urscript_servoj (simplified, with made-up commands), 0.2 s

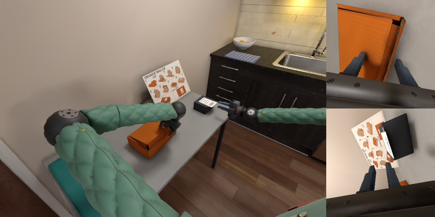R joints 51 71 -74 109 -51 -20 43, 827 -393 118, 92 38 -10, -14 9 -99, 24. L joints 99 27 -114 106 -112 75 20, 790 44 106, 37 17 -91, -83 -39 -41, 69. Torso joints 670. Base. Camera 130 330 816, 73 -31 -61, -41 -91 -4
right: servoj([0.8838, 1.2435, -1.2964, 1.9101, -0.8915, -0.3481, 0.7478])
right: rq_move(199)
left: servoj([1.7302, 0.4682, -1.9952, 1.8549, -1.9624, 1.3122, 0.3562])
left: rq_move(95)
set_torso([0.670])
set_base([0.000, 0.000, 0.0000])

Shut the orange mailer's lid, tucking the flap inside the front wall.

right: servoj([0.8362, 1.2078, -1.2539, 1.8179, -1.0945, -0.3104, 0.8016])
left: servoj([1.7016, 0.4911, -1.9520, 1.8134, -1.8153, 1.2788, 0.2529])
left: rq_move(79)
set_base([0.000, 0.000, 0.0008])
